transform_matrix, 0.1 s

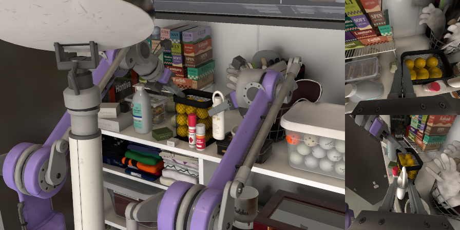R 460 41 1366, 29 80 -53, 94 -35 0, 26. L 515 201 1369, 73 -7 -68, -9 -100 0, 1. Camera -497 -502 1779, 76 55 -36, 57 -82 -4
right matrix: 0.184 0.938 0.293 0.460 0.497 -0.346 0.795 0.041 0.848 0.000 -0.530 1.366; gripper: 0.026
left matrix: 0.676 -0.089 0.732 0.515 -0.060 -0.996 -0.066 0.201 0.735 0.000 -0.678 1.369; gripper: 0.001

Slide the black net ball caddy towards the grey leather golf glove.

right matrix: 0.184 0.938 0.294 0.460 0.497 -0.346 0.796 0.041 0.848 0.000 -0.530 1.366; gripper: 0.024
left matrix: 0.676 -0.088 0.732 0.517 -0.059 -0.996 -0.065 0.200 0.735 0.001 -0.678 1.369; gripper: 0.003
